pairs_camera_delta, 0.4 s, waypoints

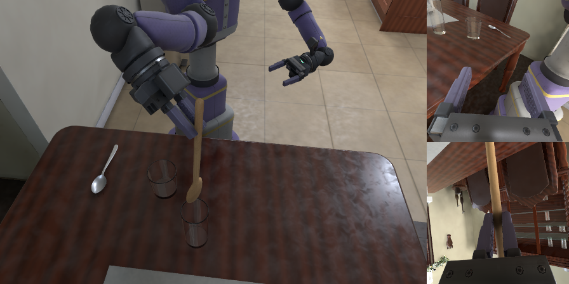R -30 -23 458, 62 77 17, 61 -61 52, 11. L 210 -213 962, -88 41 -24, -47 -71 52, 68. Camera 765, 1 -65 -76

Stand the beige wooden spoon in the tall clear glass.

R: position x=+11 y=+93 z=+93 rotation rx=+2.7 ry=-3.4 rz=+2.7 grip=-11 | L: rotation rx=-0.1 ry=+0.0 rz=+0.0
